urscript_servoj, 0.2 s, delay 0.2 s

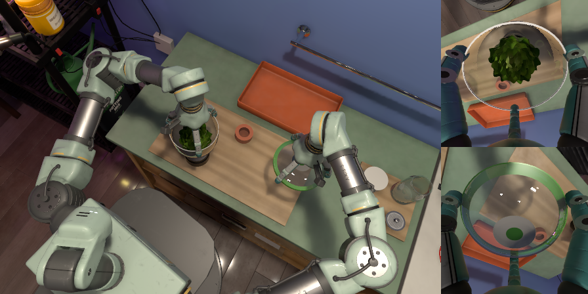R joints 108 32 -98 87 -112 112 92, 544 -180 220, 0 0 -100, -26 97 0, 142, tips 0 -86 145, 74 41 145, -73 41 146. L joints 93 32 -69 112 -133 141 138, 429 130 231, 0 0 -100, -34 94 0, 142, tips 0 83 146, 69 -39 147, -69 -40 147. Torso joints 277. Base. Camera 148 -160 1070, 31 21 -92, 62 -79 3
servoj([1.8909, 0.5627, -1.7189, 1.5118, -1.9467, 1.9621, 1.5994]) # right
rq_move(0) # right
set_thumb([0.000, -0.086, 0.145]) # right
set_index([0.074, 0.041, 0.145]) # right
set_middle([-0.073, 0.041, 0.146]) # right
servoj([1.6301, 0.5527, -1.2097, 1.9629, -2.3272, 2.4655, 2.4164]) # left
rq_move(0) # left
set_thumb([0.000, 0.083, 0.146]) # left
set_index([0.069, -0.039, 0.147]) # left
set_middle([-0.069, -0.040, 0.147]) # left
set_torso([0.277])
set_base([0.000, 0.000, 0.0000])

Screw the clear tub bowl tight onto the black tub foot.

rq_move(7) # right
set_thumb([0.000, -0.084, 0.145]) # right
set_index([0.072, 0.041, 0.146]) # right
set_middle([-0.070, 0.040, 0.147]) # right
servoj([1.5319, 0.5662, -1.2234, 2.0101, -2.3763, 2.4046, 2.4621]) # left
rq_move(22) # left
set_thumb([0.000, 0.080, 0.147]) # left
set_index([0.063, -0.036, 0.148]) # left
set_middle([-0.065, -0.037, 0.149]) # left
set_base([0.000, 0.000, 0.0004])
